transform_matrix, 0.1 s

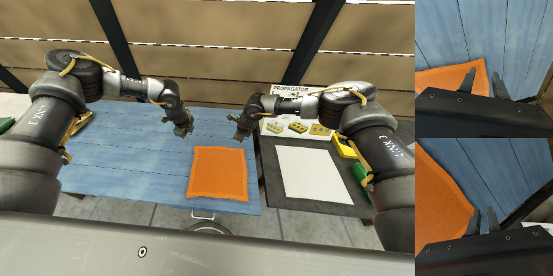R 622 -124 904, 33 2 -94, 88 -38 30, 16. L 577 145 944, 21 -10 -97, 91 -33 23, 36. Base. Head 5 52. Camera 125 7 1511, 61 5 -79, 9 -100 0
right matrix: 0.353 0.875 0.331 0.622 0.924 -0.381 0.024 -0.124 0.147 0.297 -0.943 0.904; gripper: 0.016
left matrix: 0.347 0.915 0.207 0.577 0.937 -0.333 -0.100 0.145 -0.022 0.229 -0.973 0.944; gripper: 0.036
base: 0.000 0.000 0.000
head: 0.087 0.908

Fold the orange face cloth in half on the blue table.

right matrix: 0.273 0.930 0.246 0.610 0.957 -0.288 0.027 -0.132 0.096 0.228 -0.969 0.891; gripper: 0.022
left matrix: 0.263 0.951 0.162 0.580 0.964 -0.254 -0.071 0.129 -0.026 0.175 -0.984 0.922
